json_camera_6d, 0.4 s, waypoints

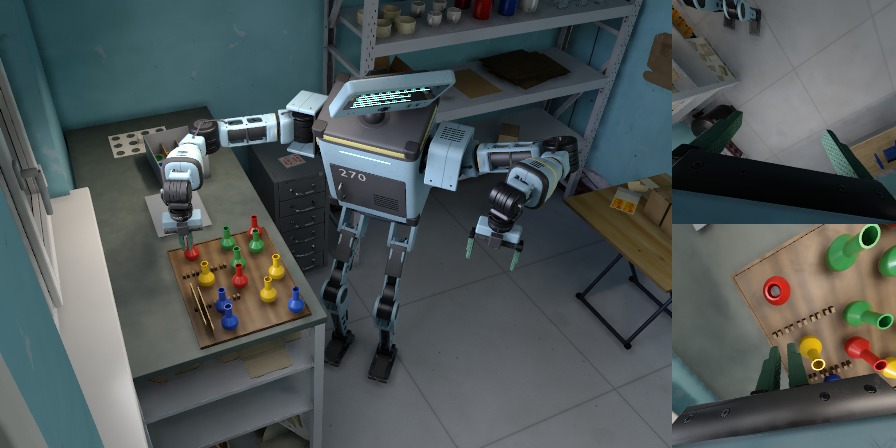R -458 67 1849, -3 77 64, 98 -11 17, 11. L 425 96 1653, -3 77 64, 93 26 -27, 110. Base. Camera 1376, 3 -77 -64
{"right": {"position": [-0.458, 0.067, 1.849], "rotation": [-0.202, -0.631, 0.749, 0.979, -0.107, 0.175], "gripper": 0.011}, "left": {"position": [0.425, 0.096, 1.653], "rotation": [0.377, -0.582, 0.721, 0.926, 0.262, -0.272], "gripper": 0.110}, "base": [0.000, 0.000, 0.000]}

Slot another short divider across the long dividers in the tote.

{"right": {"position": [-0.435, 0.137, 1.781], "rotation": [-0.411, -0.587, 0.697, 0.911, -0.239, 0.335], "gripper": 0.011}, "left": {"position": [0.426, 0.097, 1.653], "rotation": [0.377, -0.582, 0.721, 0.926, 0.263, -0.272], "gripper": 0.110}, "base": [0.000, 0.000, 0.000]}
